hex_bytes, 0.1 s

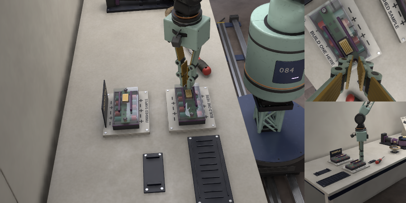R 65 861 1033, 0 100 1, -81 0 59, 13. Camera 933, -4 68 73, 100 6 0

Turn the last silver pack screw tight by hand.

8008017D57F680A70FED0
